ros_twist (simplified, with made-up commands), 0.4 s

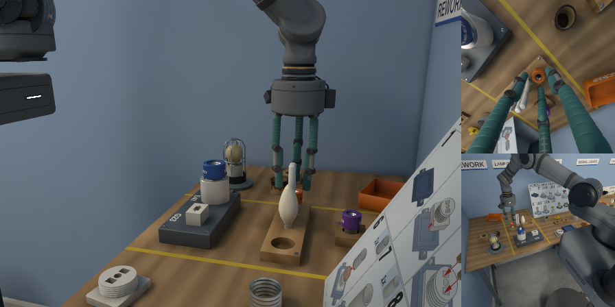R 617 265 80, -2 -1 -100, 4 100 -1, 47. Camera 687 -436 326, -27 93 -26, 96 27 -2

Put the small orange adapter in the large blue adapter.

twist: {linear: {x: 0.004, y: -0.004, z: -0.029}, angular: {x: 0.00, y: 0.00, z: 0.00}}
gripper: {position: 0.047}
